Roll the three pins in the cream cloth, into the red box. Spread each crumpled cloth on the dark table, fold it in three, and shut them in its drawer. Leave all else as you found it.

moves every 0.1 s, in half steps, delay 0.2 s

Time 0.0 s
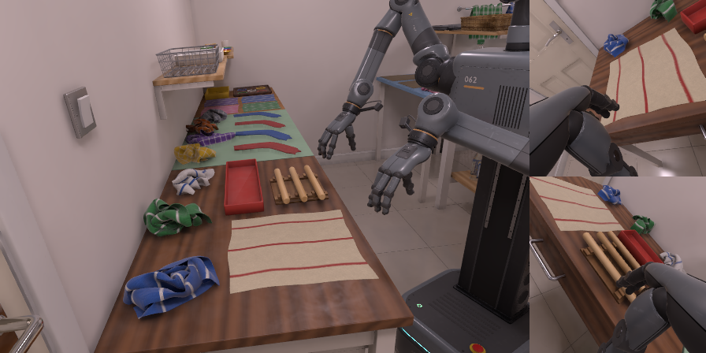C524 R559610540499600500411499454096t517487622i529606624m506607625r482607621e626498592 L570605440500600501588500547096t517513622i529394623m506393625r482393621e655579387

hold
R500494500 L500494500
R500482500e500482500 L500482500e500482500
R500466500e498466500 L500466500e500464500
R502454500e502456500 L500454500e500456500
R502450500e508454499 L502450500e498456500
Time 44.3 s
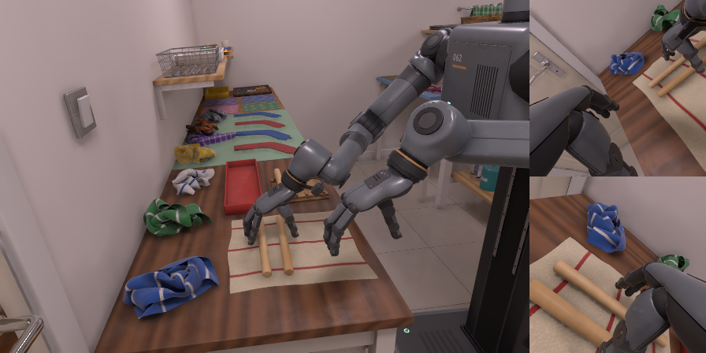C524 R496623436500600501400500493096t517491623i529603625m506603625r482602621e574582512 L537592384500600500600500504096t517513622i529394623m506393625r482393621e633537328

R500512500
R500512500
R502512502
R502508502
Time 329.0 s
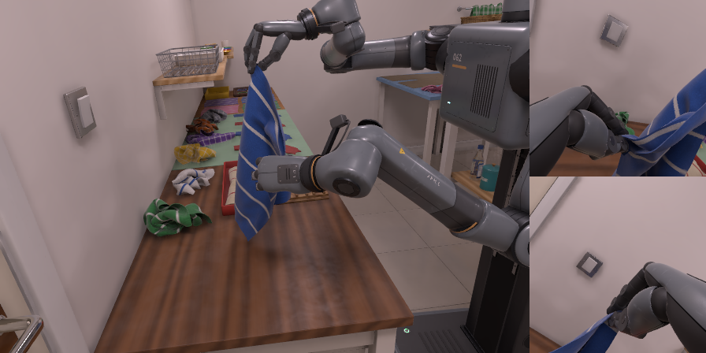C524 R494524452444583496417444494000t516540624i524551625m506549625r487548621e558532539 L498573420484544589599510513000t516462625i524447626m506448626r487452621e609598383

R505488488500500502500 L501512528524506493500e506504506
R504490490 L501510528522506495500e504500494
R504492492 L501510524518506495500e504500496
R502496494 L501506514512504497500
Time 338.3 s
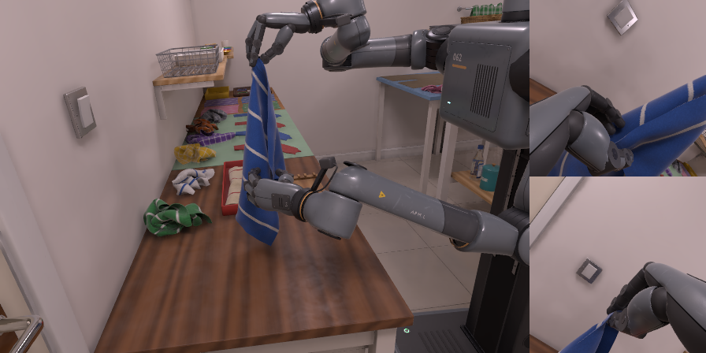C524 R495520448442582496419442494000t516540624i524551625m506549625r487548621e556530536 L496581432493504600600500507032t517477624i526429625m506429625r485429621e613600384

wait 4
Lt500499500i500502500m500501500r500501500
Lt500495500i499506500m500506500r500505500
hold
Lt500495500i499506500m500506500r500505500
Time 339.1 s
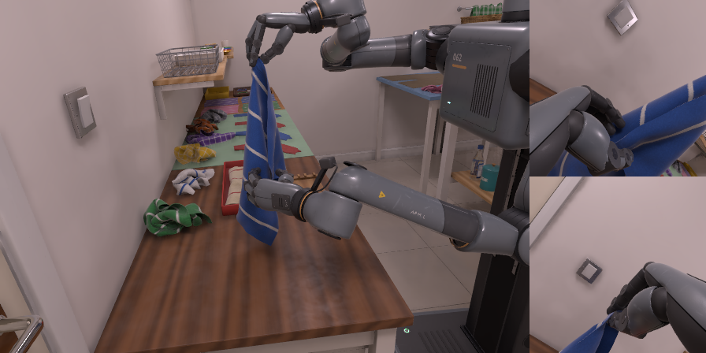C524 R495520448442582496419442494000t516540624i524551625m506549625r487548621e556529536 L496581432493504600600500507030t517477624i526430625m506430625r485429621e613600384

Lt500496500i499506500m500506500r500505500
Lt500496500i499506500m500506500r500505500
Lt500496500i499507500m500506500r500505500
Lt500496500i499507500m500506500r500505500
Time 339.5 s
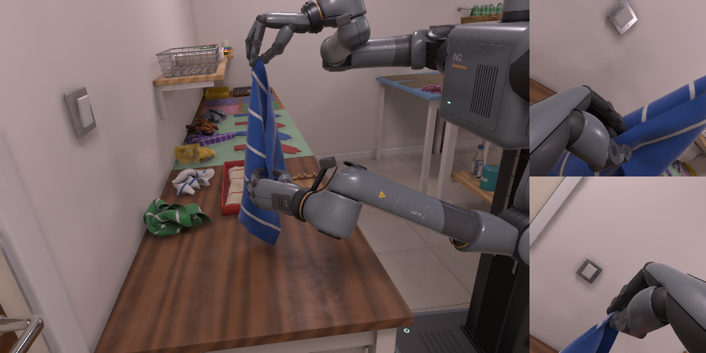C524 R495520448442582496419442494000t516540624i524551625m506549625r487548621e556529536 L496581432493504600600500507016t517471624i525438625m506438625r486436621e613600384

Lt500495500i499507499m500506499r500505500
Lt500495500i499507499m500506500r500506500
Lt500495500i499506499m500505500r500506500
Lt500495500m500505500r501506500
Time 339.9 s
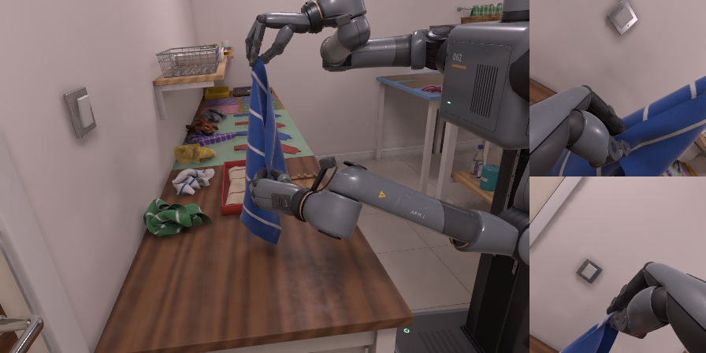C524 R495520448442582496419442494000t516540624i524551625m506549625r487548621e556529536 L496581432493504600600500507003t517465624i524447625m506446625r486443621e613600384

Lt500494500i500504499m500505500r501506500
Lt500496499i500502499m500502499r500505500
Lt501485495i499509497m500505497
Lt502475490i499515494m500507496
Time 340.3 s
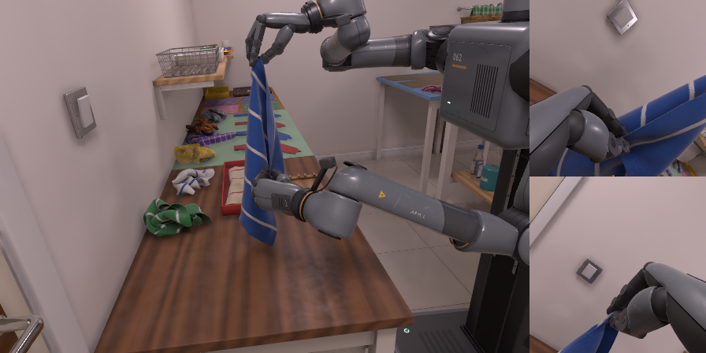C524 R495520448442582496419442494000t516540624i524551625m506549625r487548621e556529536 L496581432493504600600500507000t517464625i524449625m506450626r487450621e613600384

Lt503470487i499517492m500509496
hold
hold
hold
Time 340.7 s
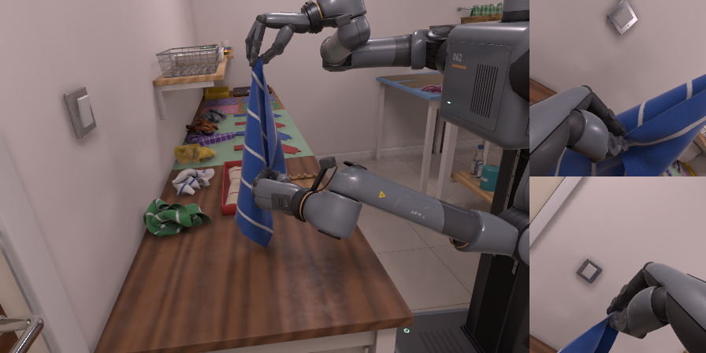C524 R495520448442582496419442494000t516540624i524551625m506549625r487548621e556530536 L496581432493504600600500507000t516461624i524450625m506452624r487452621e613600384

hold
hold
hold
R496500504 L496494490492498502500
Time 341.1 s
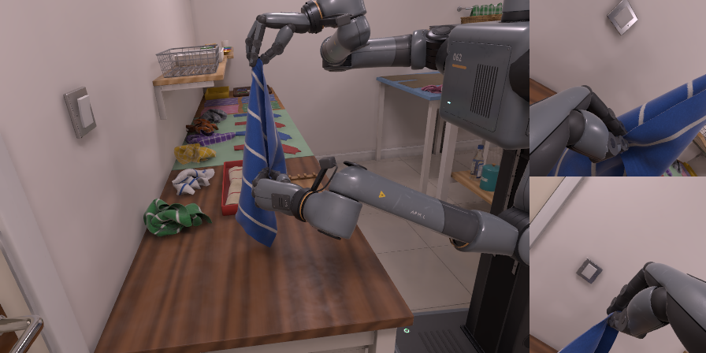C524 R495520448442582496419442494000t516540624i524551625m506549625r487548621e556530536 L496581432493504600600500507000t516461624i524450625m506452624r487452621e613600384

R490502508 L493488478484496503500
R485504511 L491484472478494505500
R485506511 L489482469476492507500
R485506511 L489480469476492507500
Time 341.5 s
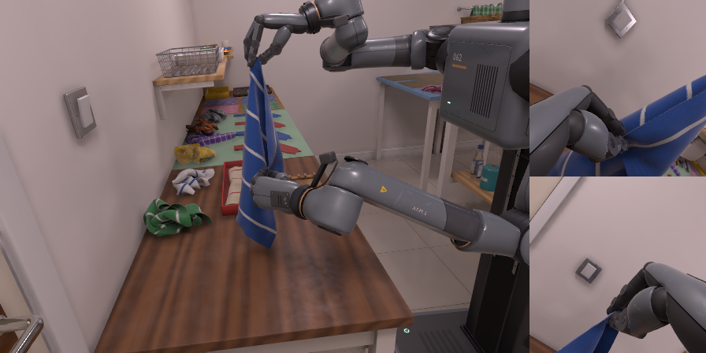C524 R493520449442582496419442494000t516540624i524551625m506549625r487548621e556530536 L495579429490511599600502509000t516461624i524450625m506453624r487452621e612599382

R485506511 L489480469474492507500
R484508509 L487478467472490507500
R484510509 L488476465470490507500
R482512509 L486474465470490509500
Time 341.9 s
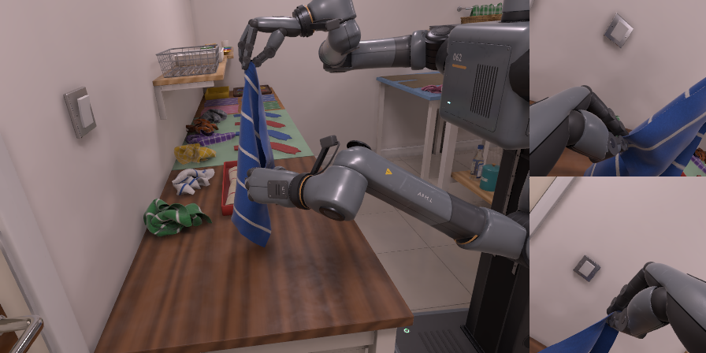C524 R491521451442582496419442494000t516540624i524551625m506549625r487548621e557531538 L493576423485527595599509513000t516461624i524450625m506453624r487452621e610596377

R482512509 L485472467470490509500
R482512509 L485472467468490509500
R482514507 L485470467466490508500
R482516507 L485468467466490508500
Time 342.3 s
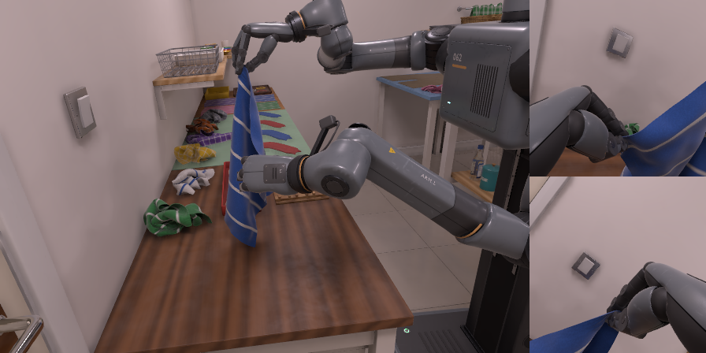C524 R486524453442582496419442494000t516540624i524551625m506549625r487548621e558532539 L489571414475549583596519518000t516461624i524450625m506453624r487452621e607593372

R482518505 L485468469468488509500
R480518505 L485466469468488509500
R480518505 L485466469466490508500
R482520503500500498500 L485464473466490508500
